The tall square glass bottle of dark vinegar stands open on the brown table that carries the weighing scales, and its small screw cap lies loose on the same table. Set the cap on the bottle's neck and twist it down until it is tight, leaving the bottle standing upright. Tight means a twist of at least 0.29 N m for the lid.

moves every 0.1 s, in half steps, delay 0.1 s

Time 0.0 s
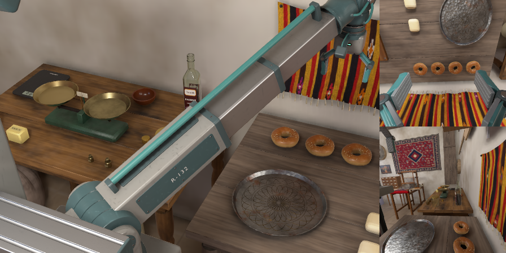C537 R592683546500600500410500544096e573636533

hold
R495502504500498500500
R486506508500494500500
R468514517500488500500
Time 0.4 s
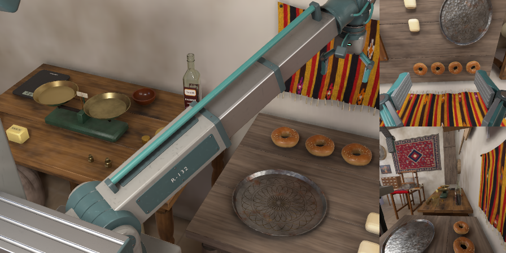C537 R592683547500600500410500543096e573636533

R449522528500480500496
R426532541500472500500
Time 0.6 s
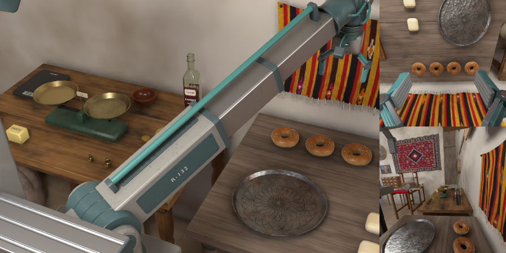C537 R589685548500600500408500540095e569637535

R405542554500464500500
R391548562500460500500
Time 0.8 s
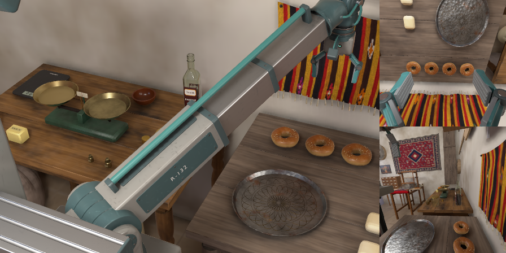C537 R585686551500600500406500534092e566639536

R386550564500458500496
R385548562500456500500
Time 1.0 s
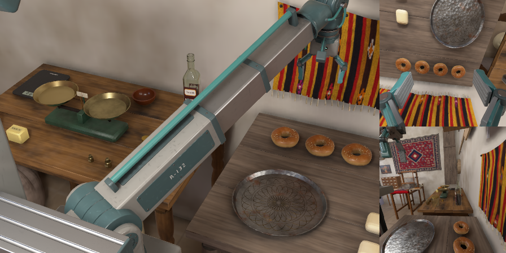C537 R573692557500600500402500520091e554644543

R385550562500456500500
R386550564501456502500
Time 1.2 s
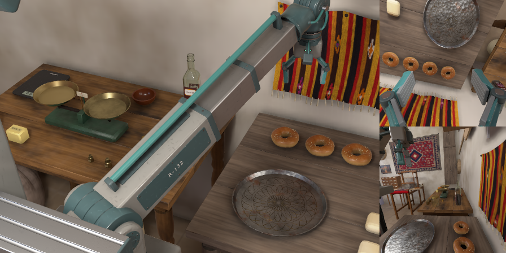C537 R566695561500600500401500511088e549646545

R384550565501456502496
R384550565501456502500
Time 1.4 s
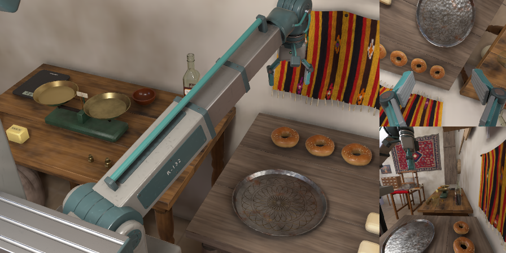C537 R554700568500600499400500495087e536652552

R384550565500456500497
R384550565500456500500
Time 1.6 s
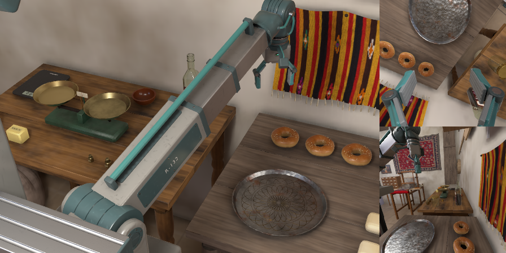C537 R547703572500600500401500485084e532654554

R386548564501456502500
R386550564501456502500
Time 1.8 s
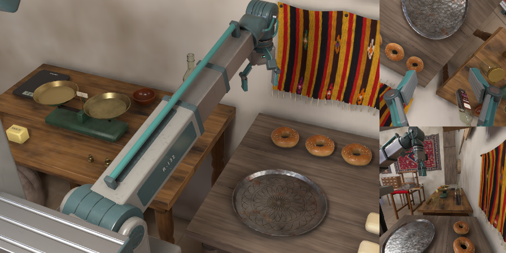C537 R535708579501600499405500469081e519659561

R386550564501456502496
R384550565503456501500
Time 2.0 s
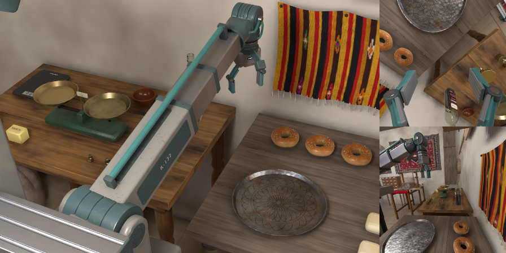C537 R528712584500600499408500460081e515661563

R384550565503456501500
R383550563500456500500
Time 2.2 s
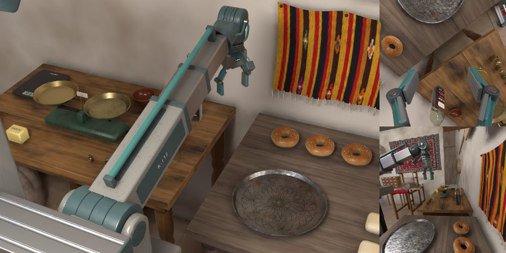C537 R515717591500600500416500446077e503667570

R384550565500456500496
R384550565500456500500
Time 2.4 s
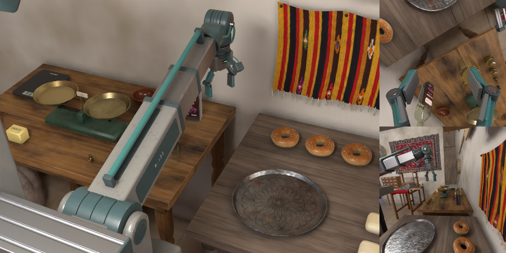C537 R508720595500600500422500438077e498669572

R386550564501458502500
R386550564501458502500
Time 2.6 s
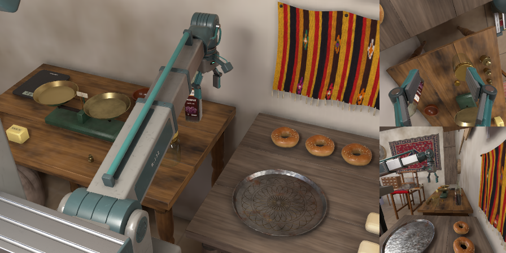C537 R496725602501600500433500426073e486674580

R386550564501456502496
R384550565501456502500
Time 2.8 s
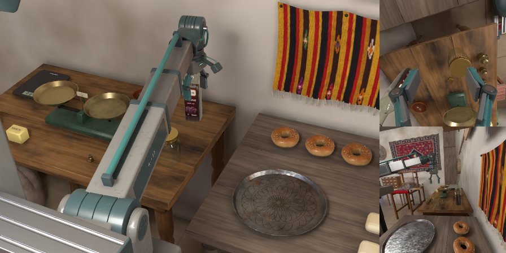C537 R489729606500600499440500420073e482676582

R383550563501456502500
R385552562500456500500
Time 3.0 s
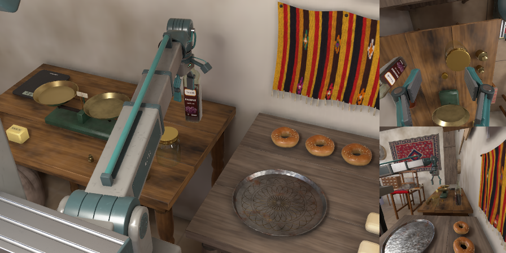C537 R479733611500600500451500413069e474680587

R388556563500454500495
R392564559500454500500
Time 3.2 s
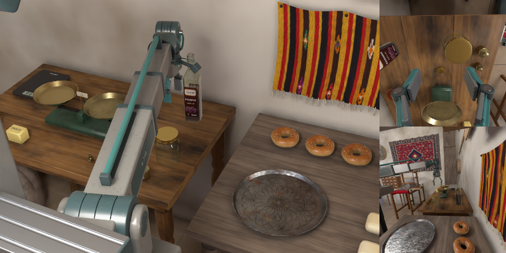C537 R469737617500600499462500407069e466683593

R400574556501452502500
R412586549501452502500
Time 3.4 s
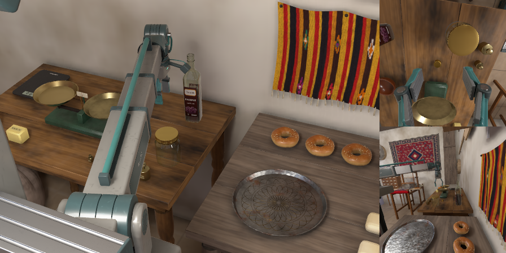C537 R458744623501600499478499402064e454690600

R422596543501452502496
R438608534501452502500
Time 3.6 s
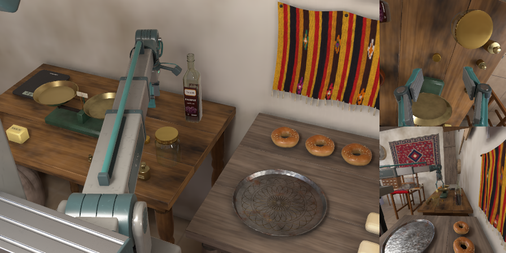C537 R452749627500600499489499401064e451693602

R449620528503452501500
R465622519503454501500
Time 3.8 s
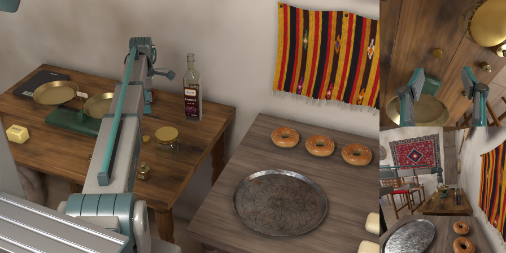C537 R445761631500600499507499400060e444706606

R477616512502460499500
R488594507500468500500
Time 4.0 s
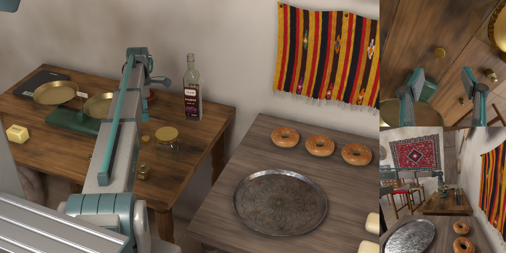C537 R443769632500600500517500401060e443710607

R494568502500478500497
R498540501
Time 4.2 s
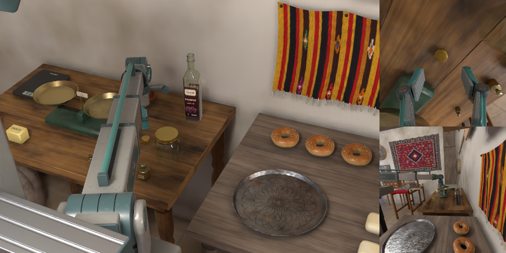C537 R441779633500600500529500404060e441720608

R500518500500494500500
hold
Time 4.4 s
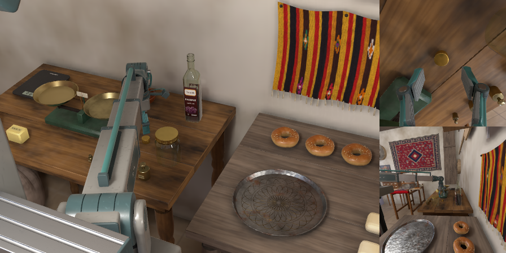C537 R441782633500600500532500405058e441722608

hold
hold
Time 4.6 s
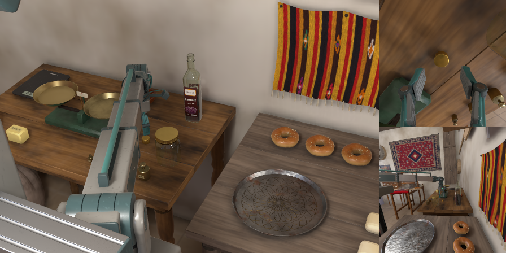C537 R441783633500600500533500406057e441723608

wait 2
R500512500
R501528502
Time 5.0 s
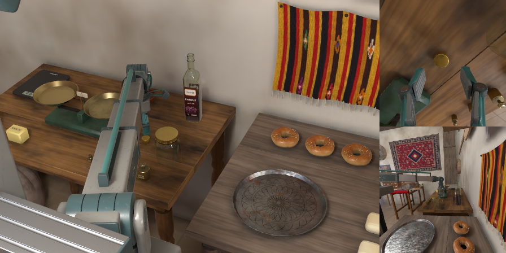C537 R441783633500600500533500406057e441723608

R499544503
R499550503
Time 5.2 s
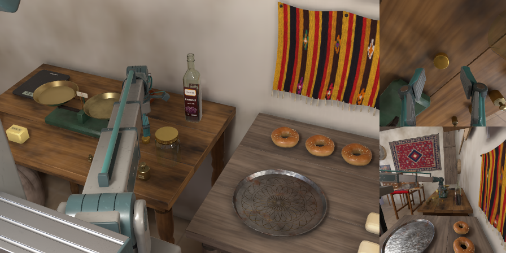C537 R441785633500600500533500406057e441724608

R499550503
R500546500
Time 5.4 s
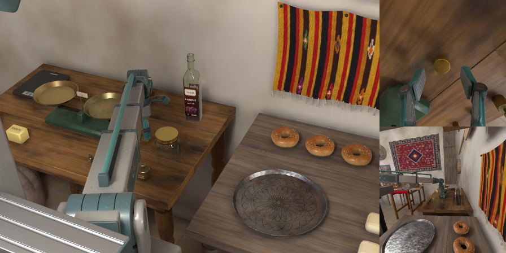C537 R441791633500600500533500406057e441730609

R500540500
R500532500
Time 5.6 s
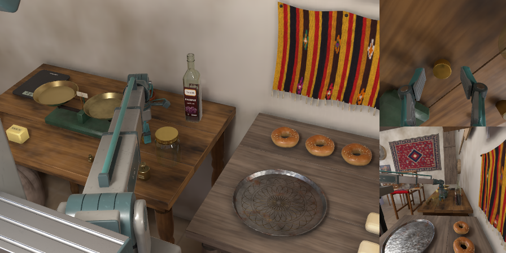C537 R441794633500600500533500406057e441731609

R500522500
hold
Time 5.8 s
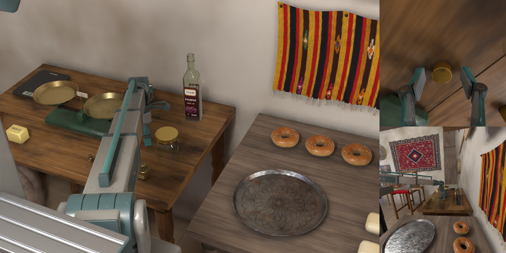C537 R441797633500600500533500406057e441735609

hold
R500500500500500500460
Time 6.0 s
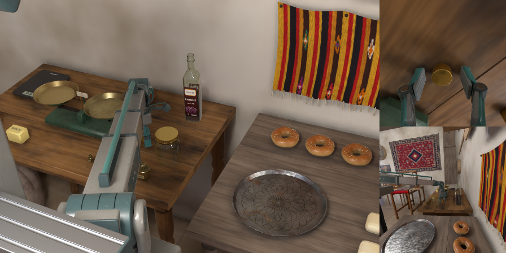C537 R441797633500600500533500406057e441735609

R500500500500500500460
R500500500500500500460
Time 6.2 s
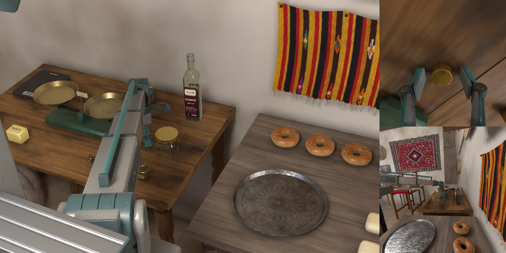C537 R441797633500600500533500406049e441735609

R500500500500500500460
R500500500500500500463
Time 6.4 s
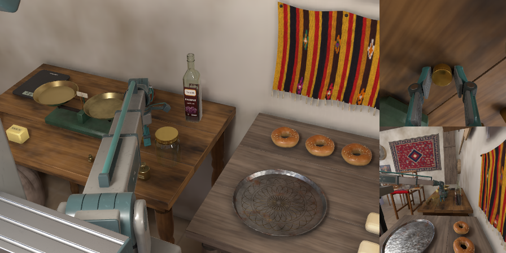C537 R441797633500600500533500406032e441735609

hold
hold
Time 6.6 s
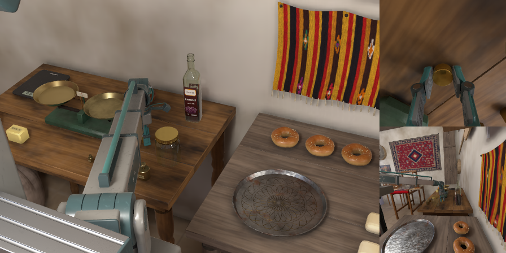C537 R441797633500600500533500406031e441735609

hold
R500484500
R501464502
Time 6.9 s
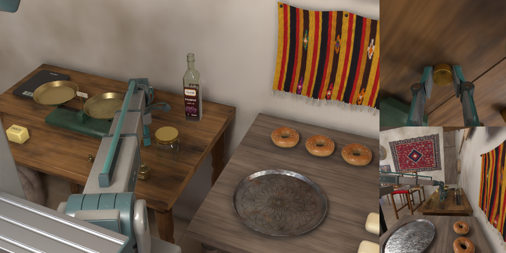C537 R441797633500600500533500406031e441735609

R503432503
R507410506
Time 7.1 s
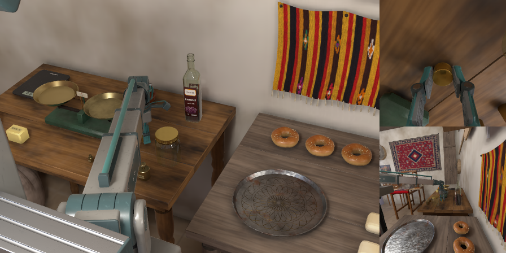C537 R441794633500600500533500406031e441733609

R515390511500498500500
R522380517500496500500
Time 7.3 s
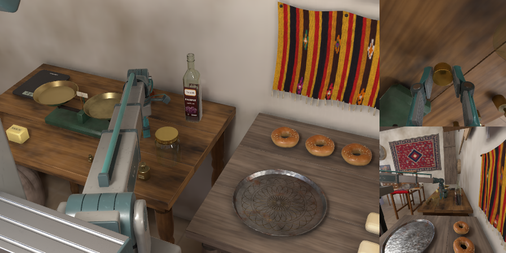C537 R442783634500600500533500406031e442723609

R529376523500494500500
R530376526
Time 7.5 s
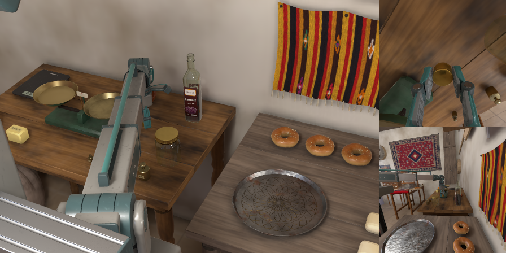C537 R445773636500600500535500406031e444714611

R532376526500494500500
R533376528
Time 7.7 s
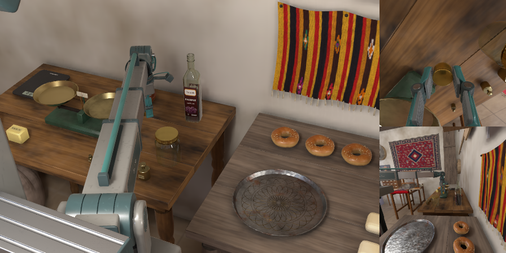C537 R447762638500600500536500407031e447705613

R535376527500494500500
R535376527500494500500
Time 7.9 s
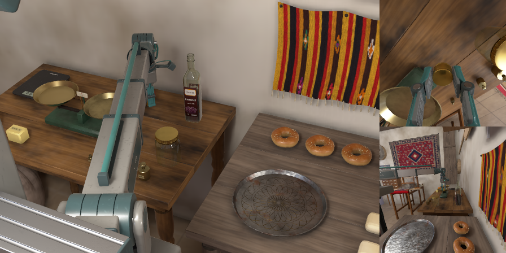C537 R449754640500600500537500407031e448700614

R536378529500494500500
R540380533500494500500
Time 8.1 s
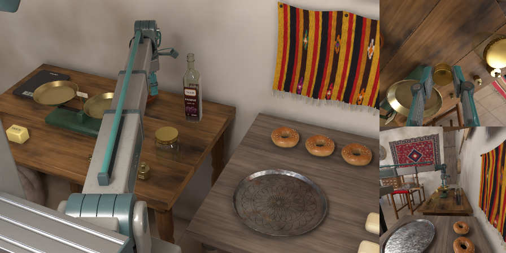C537 R453741642500600500539500408031e452686617

R549386540500494500500
R558396547500494500500
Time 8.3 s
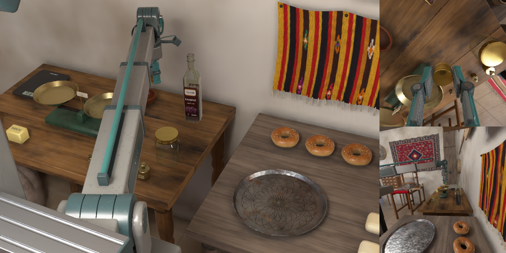C537 R456734645500600500540500409031e453682619

R570408555500494500500
R579422565500494500500
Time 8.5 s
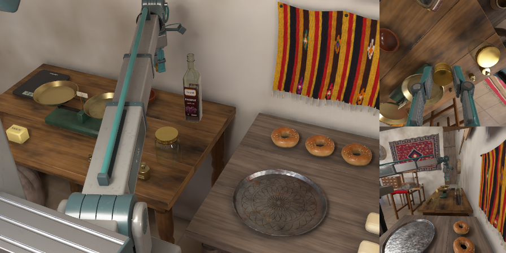C537 R461725649500600500542500409031e457673623

R591440573500494500500
R594458576500494500500
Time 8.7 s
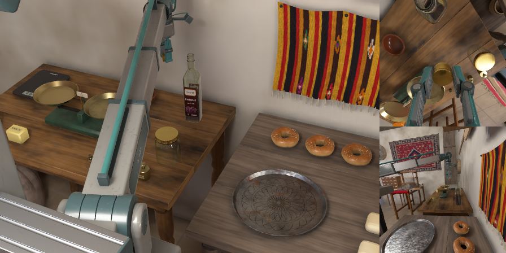C537 R468718654500600500544500410031e463667628

R590476571500494500500
R578488563
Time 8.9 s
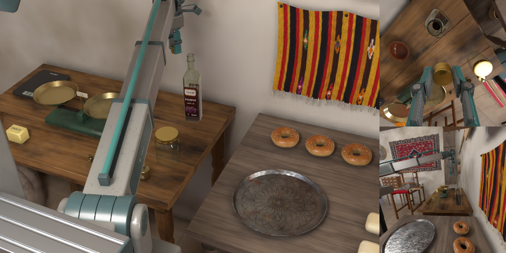C537 R476715660500600500545500411031e471663635

R558496547
R540500533499498498500
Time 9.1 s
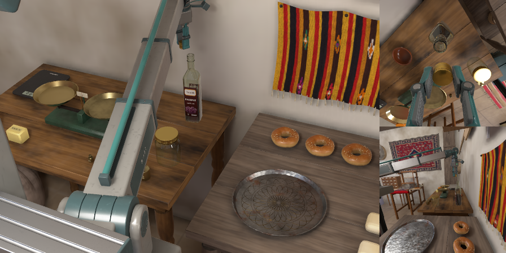C537 R482714666499600500546500411031e477662640

R522500517
hold
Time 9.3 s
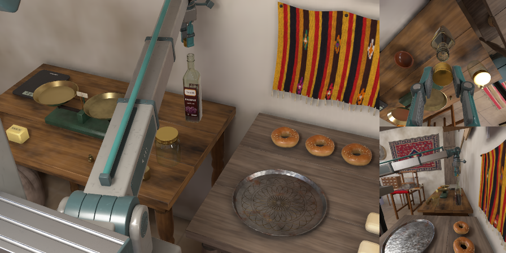C537 R486714669500600500547500412031e481662645

R503500501
hold
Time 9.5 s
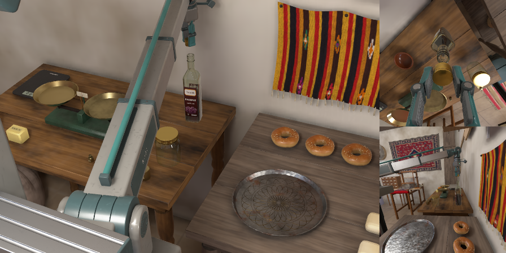C537 R486714669500600500547500412031e482661645

hold
R500518500
R502536499
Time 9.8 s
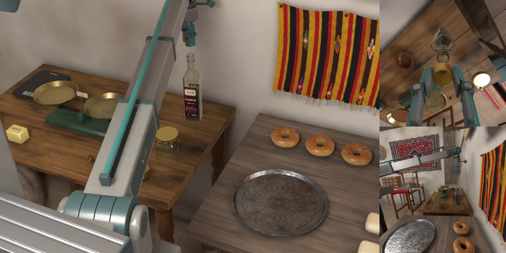C537 R486714669500600500547500412031e482662645

R502550499
R502550499
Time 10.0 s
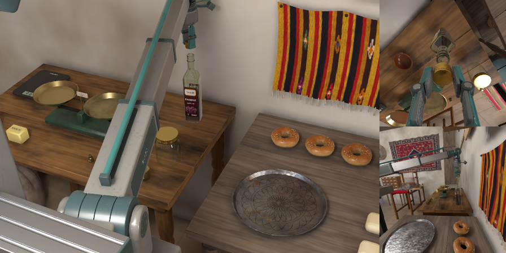C537 R486719669500600499547499412031e482666645

R501542497
R499534498
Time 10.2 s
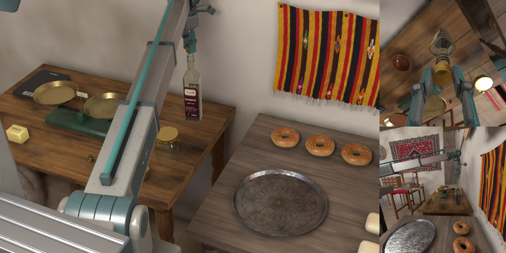C537 R486722669500600499547499412031e482669645

R500528500
R500524500
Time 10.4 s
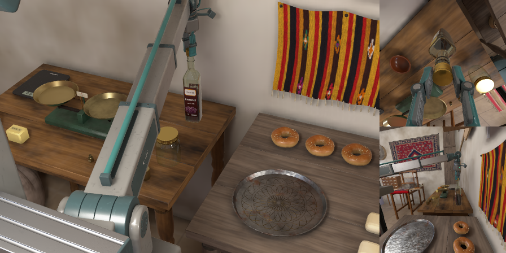C537 R486725668500600500547500412031e482671644

R500524500
R500528500
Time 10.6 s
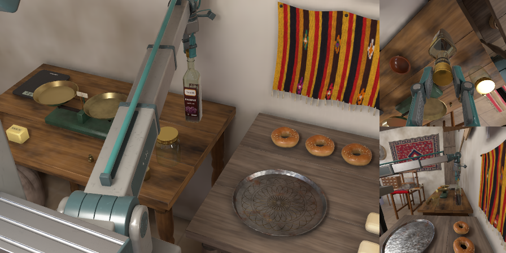C537 R486725668501600500547500412032e482672644

R500528500
hold
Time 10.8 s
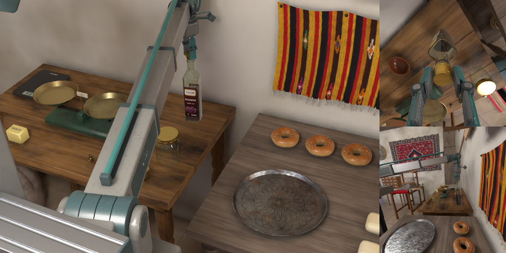C537 R487728669500600500547500412032e482674644

hold
hold
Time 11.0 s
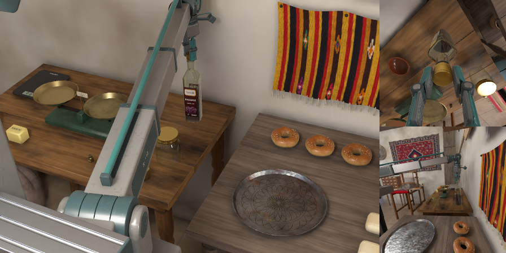C537 R487728668500600500547500412031e482675644

R501506502500500500500
hold
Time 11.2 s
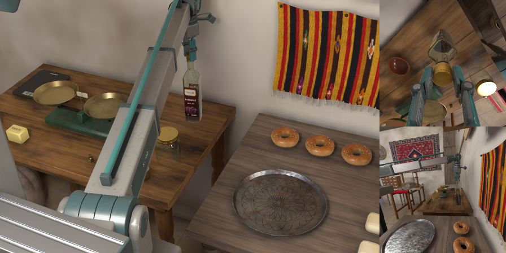C537 R487728668500600500547500412031e482675644

R500506500500518500500
R500508500500552500500
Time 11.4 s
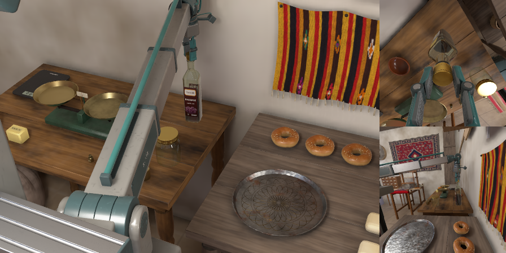C537 R487728668500600500545500411031e482675644

R500510500500584500500
R500510500500602500500
